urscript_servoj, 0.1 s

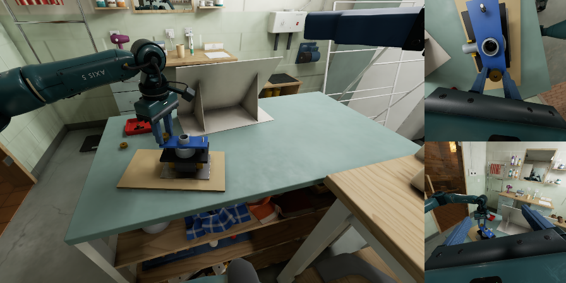R joints 69 31 -7 138 -107 84 13, 361 -93 438, 63 78 -7, 75 -58 32, 110. L joints 98 42 -89 92 -84 97 -57, 497 203 134, 0 0 -100, -96 30 0, 34. Torso joints 356. Base. Camera 114 12 436, 77 11 -62, 14 -99 0
servoj([1.1990, 0.5374, -0.1308, 2.4063, -1.8746, 1.4696, 0.2288]) # right
rq_move(0) # right
servoj([1.7128, 0.7256, -1.5498, 1.5977, -1.4595, 1.6853, -0.9917]) # left
rq_move(176) # left
set_torso([0.356])
set_base([0.000, 0.000, 0.0000])

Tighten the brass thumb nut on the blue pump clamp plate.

servoj([1.7164, 0.7284, -1.5544, 1.6054, -1.4635, 1.6789, -0.5167]) # left
set_base([0.000, 0.000, 0.0001])
